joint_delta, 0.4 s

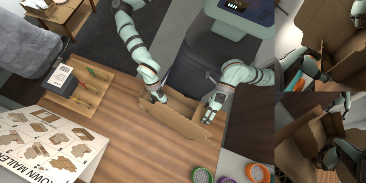R joints 45 48 -59 106 69 -49 -20, 460 -93 32, 37 -2 -93, 6 100 0, 0, tips 15 32 90, 16 44 91, 5 38 53. L joints 5 14 -44 128 -9 -98 80, 387 102 76, 37 8 -92, -92 -13 -38, 67, tips 13 0 104, 18 -80 105, 4 -79 105. Torso joints 262. Base. Camera 633 -72 662, -27 -20 -94, -56 83 -2

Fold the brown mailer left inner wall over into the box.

R503499499496505501495500t504519487i504484487m500500501 L529490480445493480472498t500500500i503504501m500500500 B500500500
